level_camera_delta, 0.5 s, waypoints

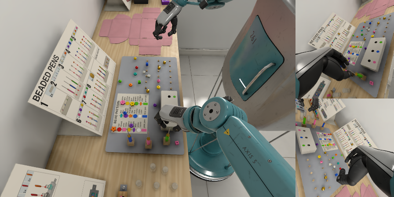R 68 447 605, 0 100 0, -88 0 -47, 15, tips 17 26 106, 17 68 108, 6 44 74. L 69 494 219, 0 100 0, 85 0 -53, 20, tips 15 -30 124, 24 -64 126, 6 -64 125. Base. Camera 660, -1 84 55, 100 1 0

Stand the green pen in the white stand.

R500500500500500500501t500500500i500500500m500500500 L499576497500499501501t500501500i501500500m500500500
